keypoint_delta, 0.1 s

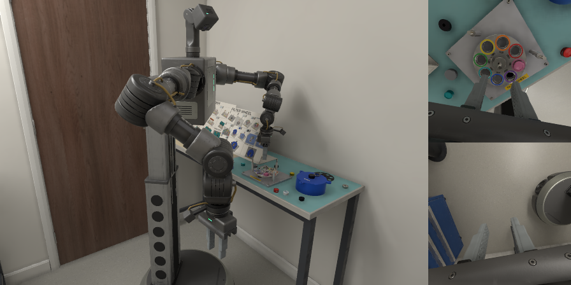R 13 535 673, 0 100 1, -64 -1 77, 39. L 275 519 1400, 0 100 0, -23 0 -97, 40. Base. Camera 639, 0 30 95, 100 -1 0

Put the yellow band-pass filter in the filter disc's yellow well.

R502500502499500499499500499 L500500502500500500500500500 B500500559
